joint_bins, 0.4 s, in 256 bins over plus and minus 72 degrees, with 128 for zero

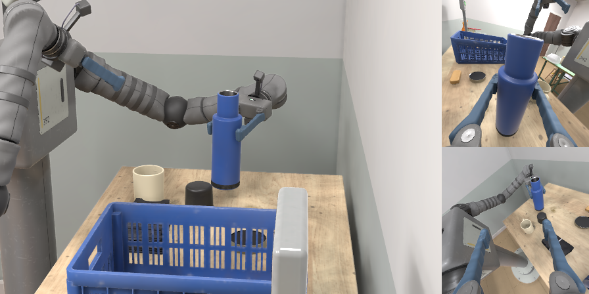R joints 53 60 9 131 -86 111 -16, 301 -206 1298, 19 83 -53, 89 -38 -27, 124. L joints 53 27 -31 75 -95 117 -105, 539 77 1089, -35 -91 -20, -94 35 4, 70. Camera 880 -1697 1656, -19 93 -32, 98 20 0

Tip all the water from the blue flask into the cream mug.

128 128 128 128 128 128 128 255 114 139 135 161 130 130 157 125
